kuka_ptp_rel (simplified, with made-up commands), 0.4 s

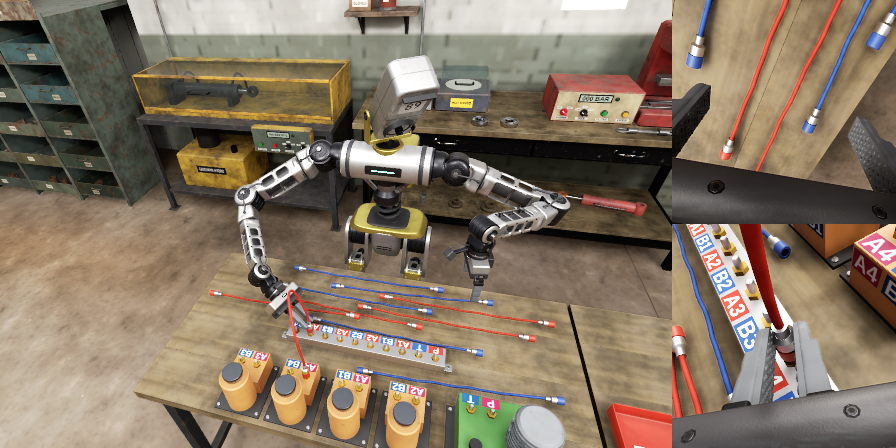R joints 53 54 -80 86 -47 35 -82, 492 -154 887, 27 80 -54, 95 -32 0, 16. L joints 12 74 -14 135 78 -100 -31, 293 310 980, 0 0 -100, -98 -20 0, 110. Torso joints 469. Base. Camera 1146 199 1838, -74 -27 -62, -29 95 -6

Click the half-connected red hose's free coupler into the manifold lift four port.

R: PTP_REL {A1 -0.41, A2 -0.25, A3 0.14, A4 -0.40, A5 0.13, A6 -0.03, A7 -0.50}
R: GRIP(0.1)
L: PTP_REL {A1 -0.08, A2 0.07, A3 0.06, A4 0.02, A5 0.02, A6 0.07, A7 -0.01}
